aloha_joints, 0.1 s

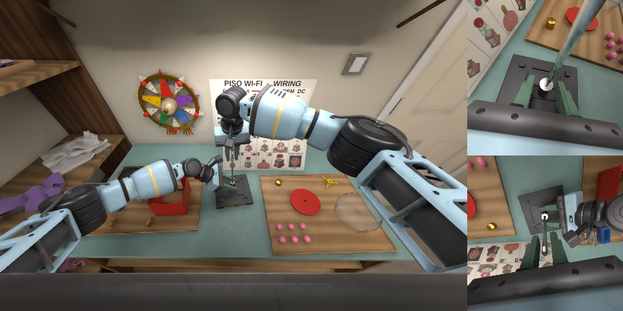R joints 99 5 -85 68 85 -92 -127, 526 5 228, 0 0 -100, -15 99 0, 19. L joints 71 25 -83 72 107 -39 -59, 526 4 58, 10 -76 -64, -99 -14 0, 38. Torso joints 498. Base. Head 0 44. Camera 121 0 627, 72 0 -70, 0 -100 0
[1.235, 0.438, -1.444, 1.265, 1.873, -0.673, -1.026, 0.35, 1.727, 0.092, -1.490, 1.179, 1.487, -1.613, -2.211, 0.18, 0.498, 0.000, 0.000, 0.000, 0.000, 0.770]

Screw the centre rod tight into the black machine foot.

[1.234, 0.437, -1.444, 1.264, 1.874, -0.673, -1.027, 0.35, 1.726, 0.091, -1.490, 1.177, 1.487, -1.613, -2.204, 0.00, 0.498, 0.000, 0.000, 0.000, -0.001, 0.769]
